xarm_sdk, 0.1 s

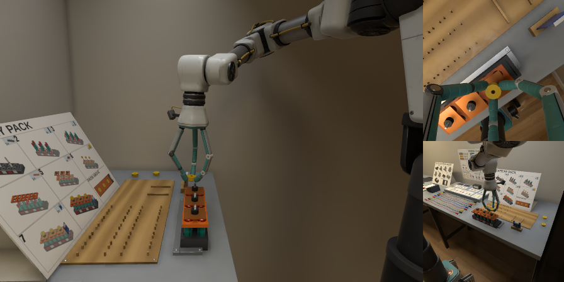R 408 -319 113, 0 0 -100, -92 -38 0, 19, tips 0 -16 199, 13 8 199, -15 8 199. Base. Camera 405 304 351, -8 -98 -21, -100 7 5
arm.set_servo_cartesian([408.5, -319.3, 112.8, -180.0, -0.3, -67.7])
arm.set_gripper_position(94)
arm.move_thumb(0.0, -15.9, 198.8)
arm.move_index(13.3, 8.2, 198.9)
arm.move_middle(-14.5, 8.1, 198.7)
base.move(0.0, 0.0, 0.0)

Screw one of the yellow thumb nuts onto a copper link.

arm.set_servo_cartesian([390.6, -246.1, 112.9, -180.1, -0.1, -47.2])
arm.set_gripper_position(23)
arm.move_thumb(0.0, -3.2, 194.7)
arm.move_index(-3.4, -2.7, 192.1)
arm.move_middle(0.8, -2.4, 192.7)
